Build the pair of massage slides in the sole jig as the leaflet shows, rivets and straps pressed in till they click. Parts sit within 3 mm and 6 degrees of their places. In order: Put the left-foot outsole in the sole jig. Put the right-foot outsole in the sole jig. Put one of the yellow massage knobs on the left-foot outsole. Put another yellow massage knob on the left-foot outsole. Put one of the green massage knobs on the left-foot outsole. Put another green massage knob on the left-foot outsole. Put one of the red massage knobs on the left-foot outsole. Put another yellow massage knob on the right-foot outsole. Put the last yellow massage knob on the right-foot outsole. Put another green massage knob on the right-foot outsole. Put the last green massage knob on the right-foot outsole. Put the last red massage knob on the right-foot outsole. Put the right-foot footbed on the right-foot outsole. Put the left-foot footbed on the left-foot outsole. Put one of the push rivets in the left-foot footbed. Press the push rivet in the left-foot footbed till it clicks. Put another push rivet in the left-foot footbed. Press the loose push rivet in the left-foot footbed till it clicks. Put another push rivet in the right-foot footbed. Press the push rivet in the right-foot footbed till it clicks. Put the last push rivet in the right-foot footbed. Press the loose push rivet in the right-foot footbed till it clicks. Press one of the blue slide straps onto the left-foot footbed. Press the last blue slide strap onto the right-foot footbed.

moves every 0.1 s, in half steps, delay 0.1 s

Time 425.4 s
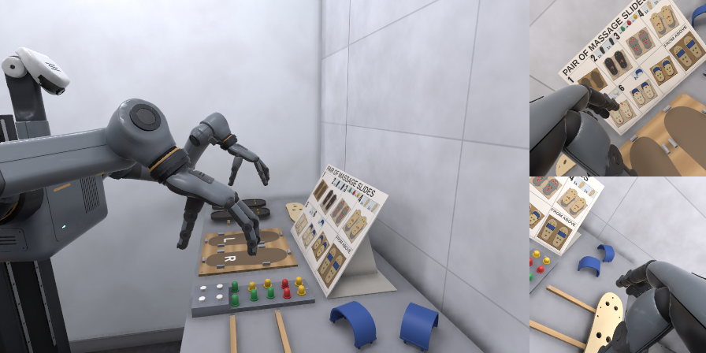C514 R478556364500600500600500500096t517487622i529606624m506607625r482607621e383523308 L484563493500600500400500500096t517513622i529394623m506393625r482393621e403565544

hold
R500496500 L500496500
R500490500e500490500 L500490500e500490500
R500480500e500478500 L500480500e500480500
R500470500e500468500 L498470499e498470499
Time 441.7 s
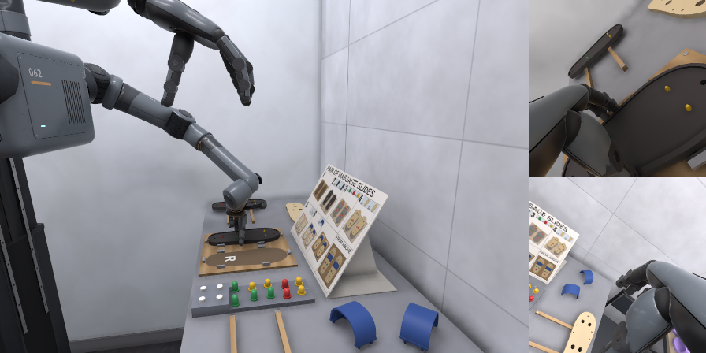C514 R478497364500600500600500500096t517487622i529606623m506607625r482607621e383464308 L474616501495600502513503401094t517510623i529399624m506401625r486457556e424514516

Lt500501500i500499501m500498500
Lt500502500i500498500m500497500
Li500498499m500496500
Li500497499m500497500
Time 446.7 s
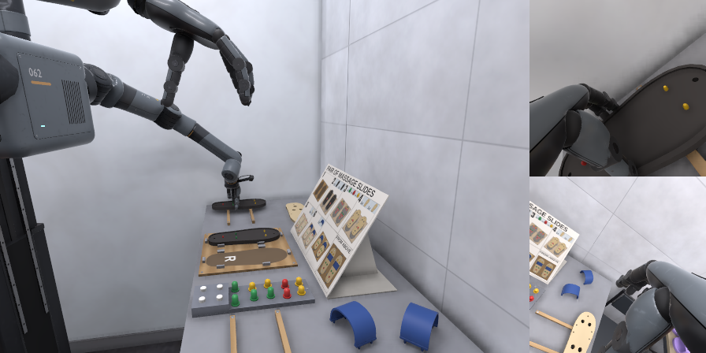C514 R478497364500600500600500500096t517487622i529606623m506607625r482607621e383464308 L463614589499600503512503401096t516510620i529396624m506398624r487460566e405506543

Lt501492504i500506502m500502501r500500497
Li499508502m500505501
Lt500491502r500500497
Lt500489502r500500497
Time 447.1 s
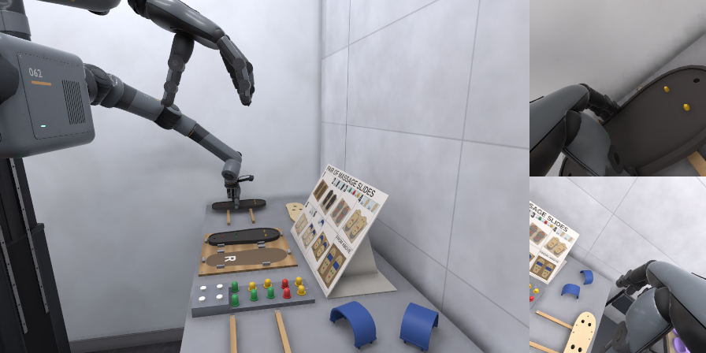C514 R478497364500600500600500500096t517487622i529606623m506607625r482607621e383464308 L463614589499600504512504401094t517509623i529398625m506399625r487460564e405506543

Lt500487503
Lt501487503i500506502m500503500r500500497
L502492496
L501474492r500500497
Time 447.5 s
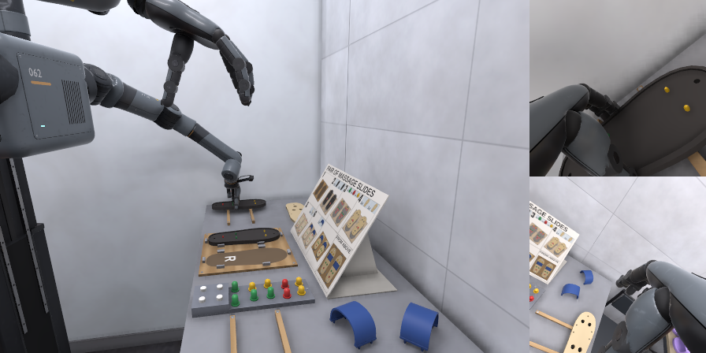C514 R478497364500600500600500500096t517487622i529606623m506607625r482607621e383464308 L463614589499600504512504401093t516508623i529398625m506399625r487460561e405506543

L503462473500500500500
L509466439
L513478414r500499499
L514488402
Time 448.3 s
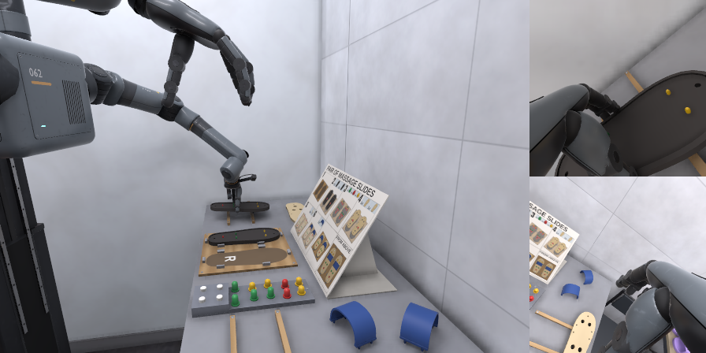C514 R478497364500600500600500500096t517487622i529606623m506607625r482607621e383464308 L467607560499600504512504401093t516508623i529398625m506399625r487458557e407498545

L515498395
L514498397
L514498397
L516498398
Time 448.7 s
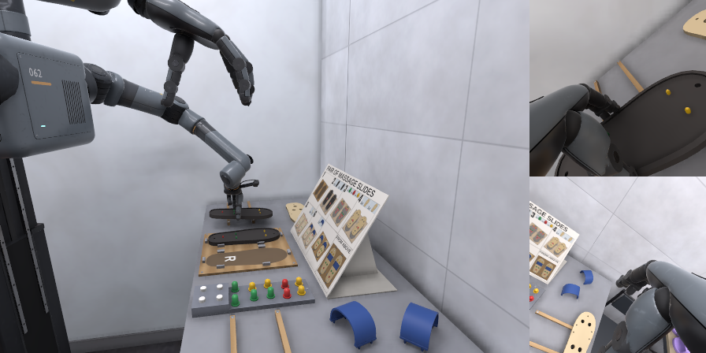C514 R478497364500600500600500500096t517487622i529606623m506607625r482607621e383464308 L470606534499600505512505401093t516508623i529398625m506399625r487458557e414501539

L515500400
L514498397
L514498397
L514498397
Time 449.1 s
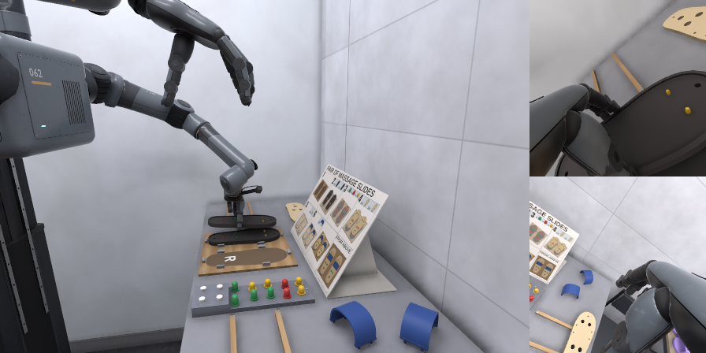C514 R478497364500600500600500500096t517487622i529606623m506607625r482607621e383464308 L472606515499600505512505401093t516508623i529398625m506399625r487458557e421505529

L514498397
L513498399
L513498399500500500500
L513498399
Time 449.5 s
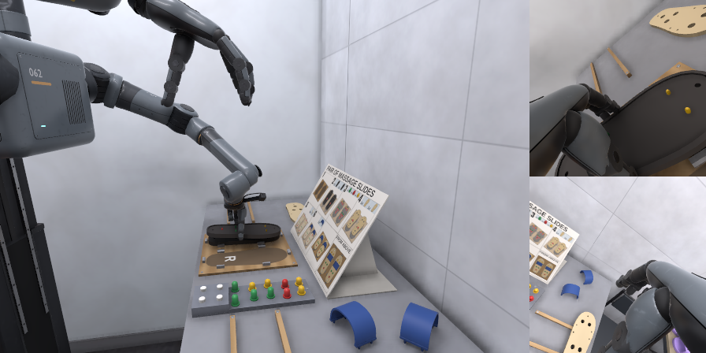C514 R478497364500600500600500500096t517487622i529606623m506607625r482607621e383464308 L475605489498600505512505401093t516508623i529398625m506399625r487458557e427509515

L513502403502500501500t502489503r500499500
L512508412
L508518431
L507524459
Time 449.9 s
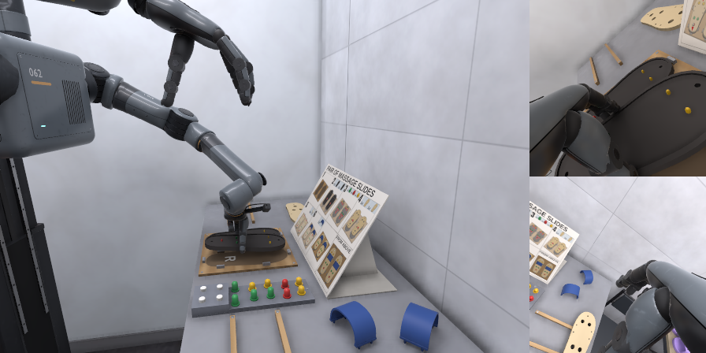C514 R478497364500600500600500499096t517487622i529606623m506607625r482607621e383464308 L477607469497600506512507401093t517508623i529398625m506399625r486457557e431513496

L503522484
L500510496
hold
hold
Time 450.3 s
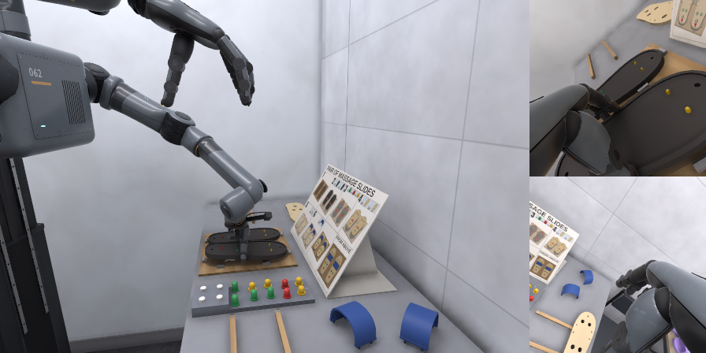C514 R478497364500600500600500500096t517487622i529606623m506607625r482607621e383464308 L478611465497600506512506401093t517508623i529398625m506399625r486457557e430516488

Lt500489503
L500502500500500496500
L498508499499500491500
L497510501498500488500
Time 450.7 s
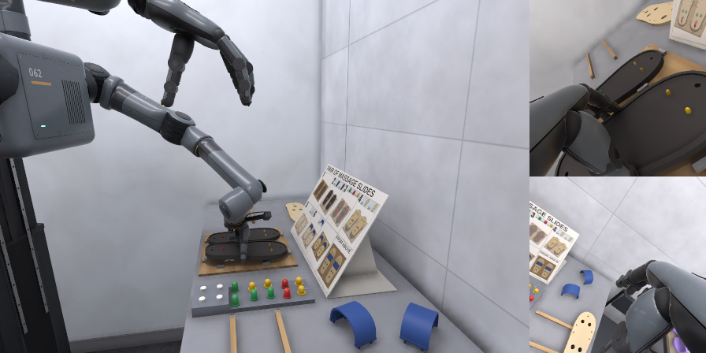C514 R478497364500600500600500500096t517487622i529606623m506607625r482607621e383464308 L478611465500600506512506401093t517508623i529398625m506399625r486457557e430516488

L497510501500500489500
L499510502
L498510499
L501510498
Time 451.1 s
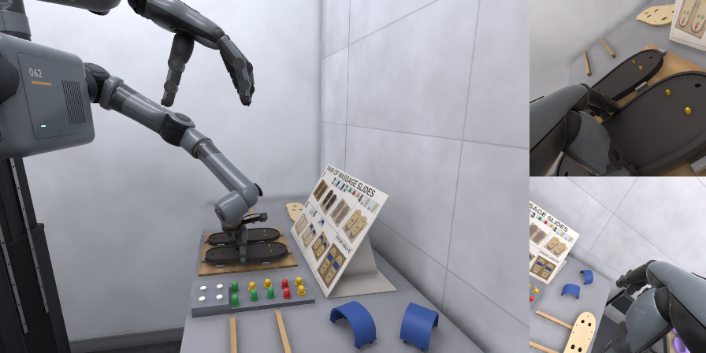C514 R478497364500600500600500500096t517487622i529606623m506607625r482607621e383464308 L478614465506600506513505401093t517508623i529398625m506399625r486457557e429517489

L501510498
L500508500
hold
hold
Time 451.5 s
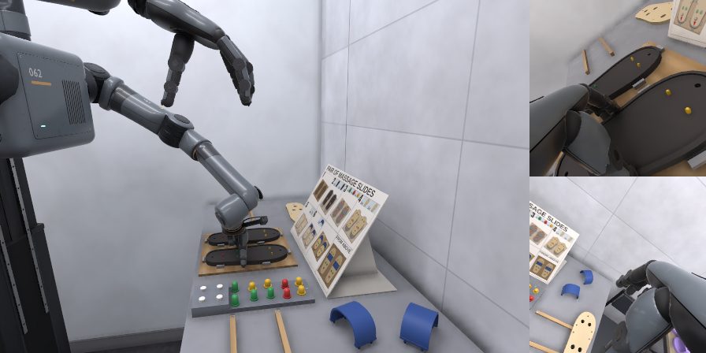C514 R478497364500600500600500500096t517487622i529606623m506607625r482607621e383464308 L478615465505600506513505401093t517508623i529398625m506399625r486457557e429518487

hold
Lt500492502i500505501
Lt500497500i500501500m500501500
Lt500501500i500499500m500499500
Li500498499m500498500
Lt500501500i500497499m500497500
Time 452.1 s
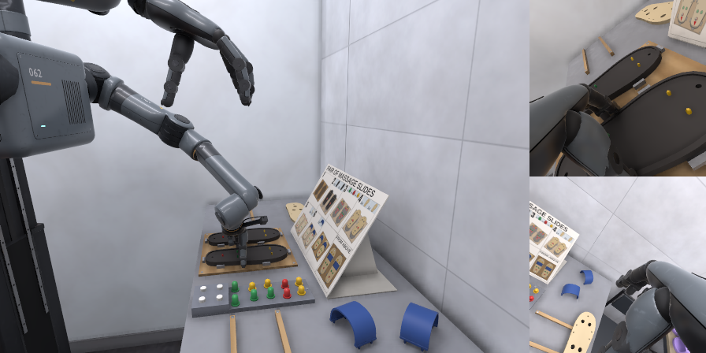C514 R478497364500600500600500500096t517487622i529606623m506607625r482607621e383464308 L478615465506600506513505401095t516510623i529399625m506399625r486457557e429518488

Lt500501500i500497499m500497500
Li500496499
Lt501501500m500498500
Lm500499500
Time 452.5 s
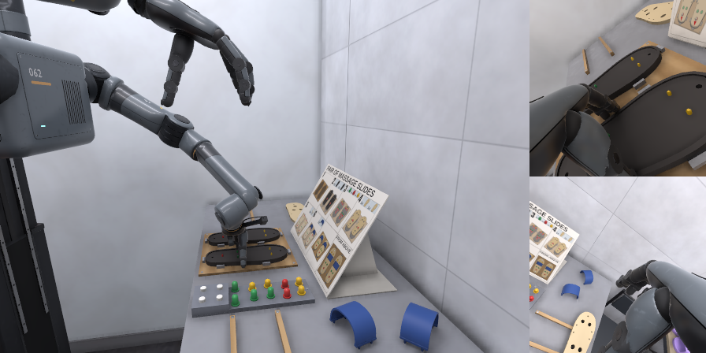C514 R478497364500600500600500500096t517487622i529606623m506607625r482607621e383464308 L478615465506600506513505401096t516511622i529397624m506396625r486457557e429518488

hold
L500498500
L500494500
L499490502
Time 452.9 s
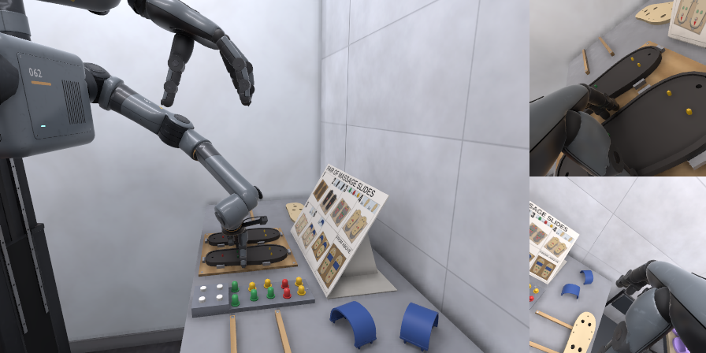C514 R478497364500600500600500500096t517487622i529606623m506607625r482607621e383464308 L478615465505600506513505401096t517512622i529394624m506395625r486457557e429518488

L498476506m500499500r500502504
L493458512500502500500m500498500r500502506e505482550
L478446536499508502500r500502507
L460446563497514501500r500501505
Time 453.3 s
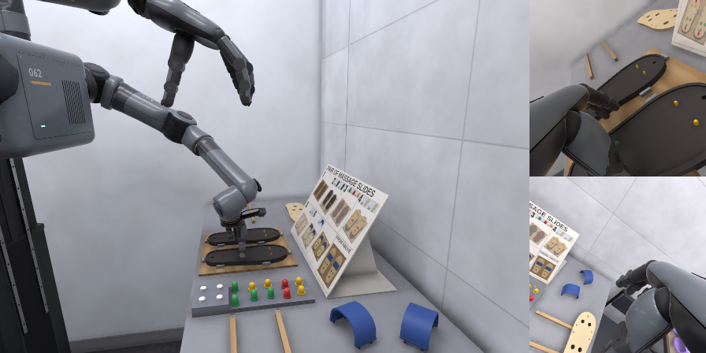C514 R478497364500600500600500500096t517487622i529606623m506607625r482607621e383464308 L477608467506600506511505401096t517512622i529394624m506394625r487459561e430515494

L449450578497518503500r500501504
L443454587498518504500
L442456588500518504500
L441456586500518504500r500500501
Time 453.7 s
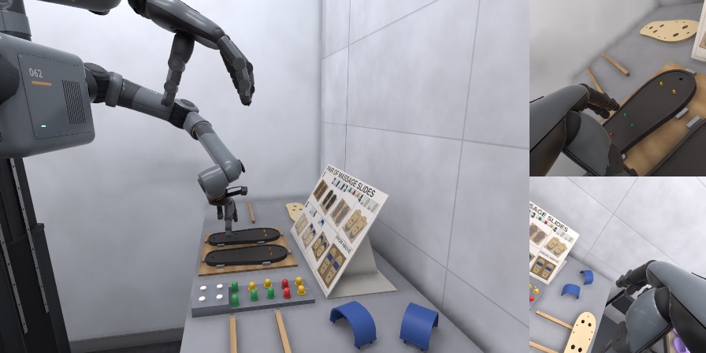C514 R478497364500600500600500500096t517487622i529606623m506607625r482607621e383464308 L466597484506600503498503400096t517512622i529394624m506393625r487460566e427505519

L442456584498518504500
L443456587498520504500
L442456588499520506500
L443458587499518506500
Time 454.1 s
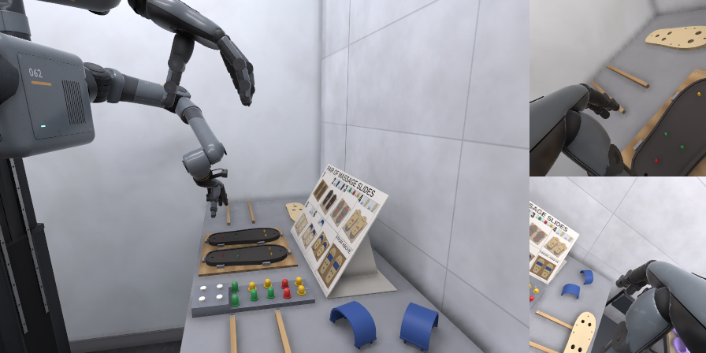C514 R478497364499600500600501500096t517487622i529606623m506607625r482607621e383464308 L455589501504600502484502401096t517512622i529394624m506393625r487460567e417491539

L444458585498518504500
L444458585498518504500
L445464581501518503500
L450474574501516503500
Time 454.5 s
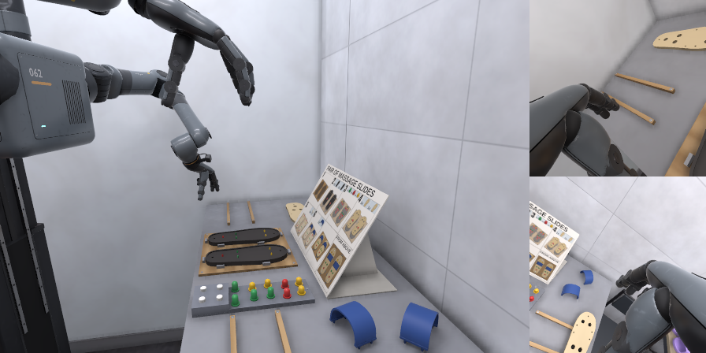C514 R478497364499600500600501500096t517487622i529606623m506607625r482607621e383464308 L443579520501600500470500405096t517512622i529394624m506393625r487460567e397476553

L464496554499512502500
L479514533499506502500
L494512515
hold
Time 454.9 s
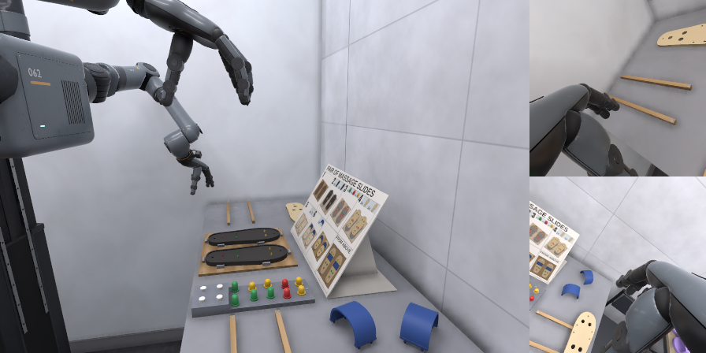C514 R477497364500600500600500500096t517487622i529606623m506607625r482607621e383464308 L435577532500600500461500408096t517512622i529394624m506393625r487460567e383468557

L500502500
hold
hold
hold
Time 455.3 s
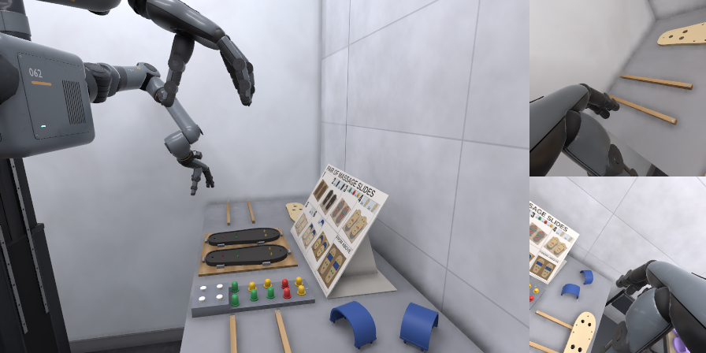C514 R478497364500600500600500500096t517487622i529606623m506607625r482607621e383464308 L435578533500600500462500408096t517512622i529394624m506393625r487460567e383468557

B503500501
B512500502
B526500505
B539500507
